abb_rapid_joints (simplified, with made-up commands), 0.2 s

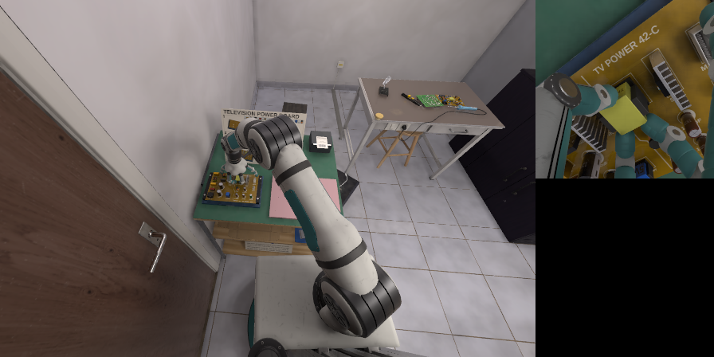R joints -31 59 77 0 43 -144, 611 326 61, 2 1 -100, -100 10 -2, 29, tips 0 -23 146, 89 -29 145, 13 19 145, -13 19 146, -89 -29 145. Torso joints 761. Base. Camera 16 188 896, 58 -1 -82, -2 -100 0
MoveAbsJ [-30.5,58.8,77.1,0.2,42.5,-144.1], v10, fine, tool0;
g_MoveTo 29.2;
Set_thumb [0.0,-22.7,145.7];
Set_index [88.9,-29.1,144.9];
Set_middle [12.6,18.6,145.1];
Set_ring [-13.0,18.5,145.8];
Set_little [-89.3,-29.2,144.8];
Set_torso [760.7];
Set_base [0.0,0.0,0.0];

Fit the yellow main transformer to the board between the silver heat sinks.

MoveAbsJ [-30.5,59.6,76.6,0.1,42.3,-144.1], v20, fine, tool0;
g_MoveTo 14.4;
Set_thumb [0.0,6.8,125.8];
Set_index [89.5,-29.4,145.0];
Set_middle [5.0,-4.4,131.1];
Set_ring [-3.9,-6.4,131.5];
Set_little [-90.0,-29.5,144.6];
Set_base [0.1,0.1,0.0];
